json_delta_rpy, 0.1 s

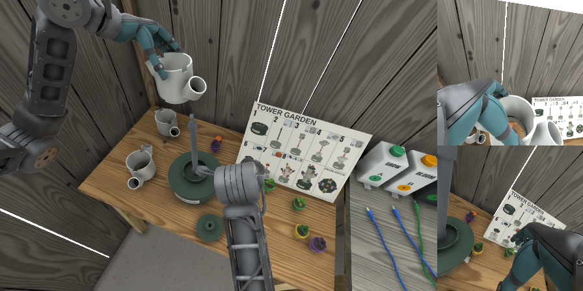R 479 -84 251, 0 0 -100, 100 0 0, 96, tips 15 -12 123, 21 106 124, 4 106 125, -13 107 122. L 544 188 502, 17 -59 -79, -95 -32 4, 93, tips 15 8 124, 21 -100 125, 4 -100 125, -12 -96 122. Base. Camera 202 -142 779, 54 28 -79, 52 -85 5

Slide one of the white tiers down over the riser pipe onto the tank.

{"left": {"position": {"x": -5.1, "y": -15.9, "z": 8.0}, "rotation": {"roll": 0.4, "pitch": -0.6, "yaw": -4.2}, "grip": 0.81}}
